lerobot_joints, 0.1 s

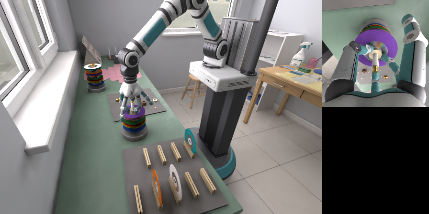R joints -18 38 91 -1 52 80, 620 183 160, 0 -1 -100, 49 -87 1, 28, tips 0 -22 145, 89 -29 145, 13 18 146, -13 18 146, -95 -31 143. Torso joints 650. Base. Camera 720 864 606, -29 -79 -54, -94 33 2
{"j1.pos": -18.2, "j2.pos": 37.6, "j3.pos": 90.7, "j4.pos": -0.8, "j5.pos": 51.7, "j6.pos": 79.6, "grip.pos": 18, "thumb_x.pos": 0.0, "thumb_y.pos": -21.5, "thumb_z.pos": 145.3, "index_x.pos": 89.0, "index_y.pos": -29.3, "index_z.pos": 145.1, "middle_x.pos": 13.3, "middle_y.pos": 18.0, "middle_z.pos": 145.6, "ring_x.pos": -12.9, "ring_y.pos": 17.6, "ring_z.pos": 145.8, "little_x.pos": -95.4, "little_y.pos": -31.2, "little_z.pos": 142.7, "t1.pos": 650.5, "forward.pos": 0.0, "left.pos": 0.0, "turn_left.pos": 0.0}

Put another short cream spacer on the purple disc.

{"j1.pos": -18.2, "j2.pos": 37.6, "j3.pos": 90.8, "j4.pos": -0.8, "j5.pos": 51.7, "j6.pos": 79.6, "grip.pos": 18, "thumb_x.pos": 0.0, "thumb_y.pos": -22.5, "thumb_z.pos": 145.3, "index_x.pos": 89.9, "index_y.pos": -29.4, "index_z.pos": 145.1, "middle_x.pos": 13.3, "middle_y.pos": 19.0, "middle_z.pos": 145.6, "ring_x.pos": -12.9, "ring_y.pos": 18.6, "ring_z.pos": 145.8, "little_x.pos": -95.3, "little_y.pos": -31.2, "little_z.pos": 142.8, "t1.pos": 650.5, "forward.pos": 0.0, "left.pos": 0.1, "turn_left.pos": 0.0}
